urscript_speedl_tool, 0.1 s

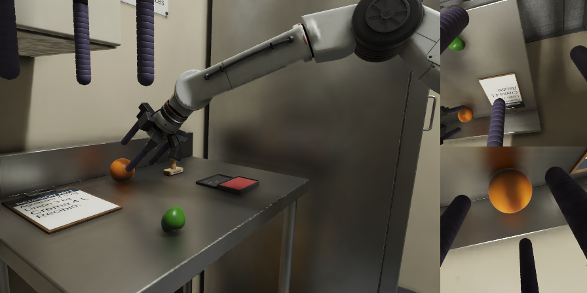R -216 166 737, -63 72 29, -4 35 -94, 88. L -143 -19 304, 0 100 0, -58 0 -82, 116. Camera 246, 1 17 98, 100 -4 0

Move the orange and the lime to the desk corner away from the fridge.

speedl(in_tool([-0.001, -0.012, 0.016, 0.00, 0.00, 0.00]), a=5) # right
rq_move(61) # right
speedl(in_tool([0.000, -0.001, 0.000, 0.00, 0.00, 0.00]), a=5) # left
rq_move(0) # left
